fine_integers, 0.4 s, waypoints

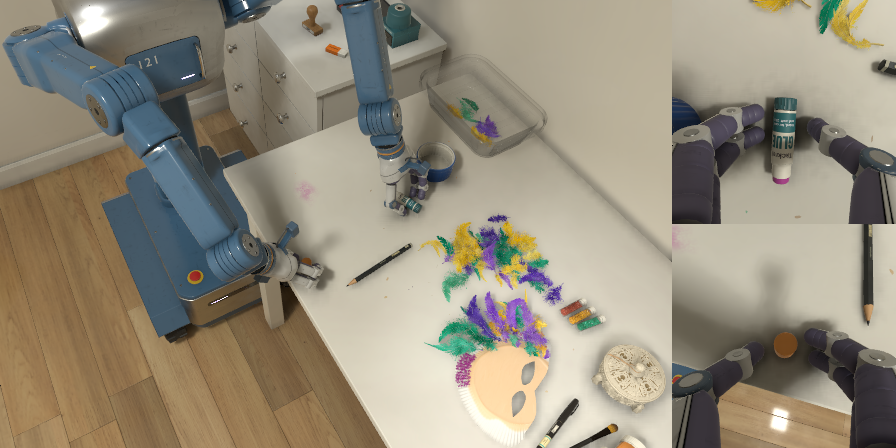R 626 76 21, -13 60 -79, 95 31 7, 39, tips 0 -27 145, 12 26 146, -12 31 146. L 594 362 20, 31 23 -92, 38 -92 -10, 39, tips 0 30 145, 12 -26 146, -12 -26 146. Camera 1190 -192 1022, -50 31 -81, 50 87 2
62647,7646,2062,-14922,-21099,-5985,3856,0,-2717,14543,1152,2623,14619,-1151,3075,14638,59433,36165,2012,-28755,-5341,-5282,3910,0,3028,14508,1151,-2608,14644,-1152,-2577,14626

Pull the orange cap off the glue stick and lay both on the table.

62671,7589,2996,-14869,-21110,-5961,3801,0,-2714,14539,1152,2637,14617,-1152,2953,14784,59475,36125,2929,-28742,-5331,-5240,3924,0,3115,14631,1151,-2616,14640,-1152,-2624,14628
